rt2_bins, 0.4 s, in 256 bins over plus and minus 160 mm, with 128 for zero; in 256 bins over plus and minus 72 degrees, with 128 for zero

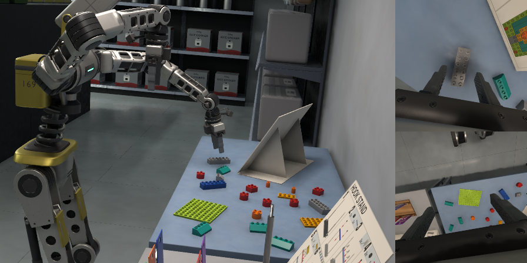R 360 -182 416, 0 0 -100, 0 100 0, 110. L 573 411 69, 24 10 -97, 40 -92 0, 56. Base. Camera 581 -1832 675, -4 97 -23, 100 6 7

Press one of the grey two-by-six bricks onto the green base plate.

0 128 128 128 128 128 128 0 129 128 120 128 128 129 126 128 128 128
